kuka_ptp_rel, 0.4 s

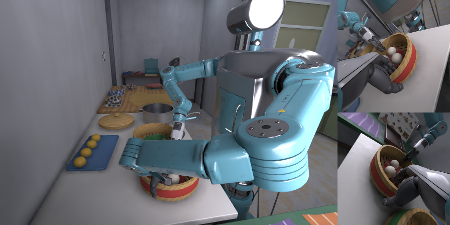R joints 84 34 -114 126 30 -48 56, 342 -26 837, 1 0 -100, 50 87 0, 54, tips 15 12 125, 22 82 126, 4 81 125. L joints 81 40 -97 79 120 -68 -93, 456 176 838, 0 0 -100, 50 87 0, 40, tips 15 -20 124, 21 -75 125, 4 -75 125. Torso joints 304. Base. Camera 510 601 1274, -18 -92 -36, -98 18 3

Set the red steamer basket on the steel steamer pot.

R: GRIP(39.8)
R: SET_thumb({thumb_x 0.0, thumb_y 8.8, thumb_z 0.0})
R: SET_index({index_x 0.0, index_y -9.0, index_z 0.0})
R: SET_middle({middle_x 0.0, middle_y -7.4, middle_z 0.0})
L: PTP_REL {A1 0.00, A2 0.02, A3 0.00, A4 0.05, A5 -0.02, A6 0.01, A7 0.02}
L: GRIP(27.0)
L: SET_thumb({thumb_x 0.0, thumb_y -8.1, thumb_z 0.0})
L: SET_index({index_x 0.0, index_y 5.8, index_z 0.0})
L: SET_middle({middle_x 0.0, middle_y 7.5, middle_z 0.0})
